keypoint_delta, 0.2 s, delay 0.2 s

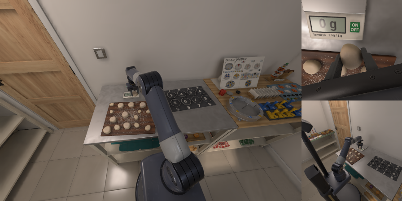R -138 621 637, 0 100 2, 91 -1 42, 44. Base. Head -10 48. Camera 707, 0 74 67, 100 0 0

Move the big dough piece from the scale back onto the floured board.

R541496408504501500496501498 B500500500
